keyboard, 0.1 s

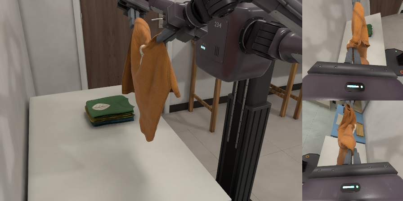R -56 188 961, 8 59 -81, -82 -42 -39, 5. L 33 187 763, -56 59 58, 83 42 38, 3. Base. Camera 685, 1 44 90, 100 -1 0

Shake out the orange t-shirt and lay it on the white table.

R> f1 w2 x5 L> d1 r1 s1 x3
